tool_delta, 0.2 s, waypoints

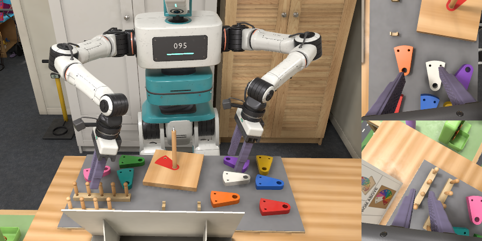R -268 725 821, -32 94 -11, -34 -1 94, 27. L 169 745 940, -22 98 -2, -13 -1 99, 73. Base. Camera 1681, -1 53 85, 100 1 0

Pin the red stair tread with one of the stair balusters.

R500500500 L471472512512504456534 B500500500
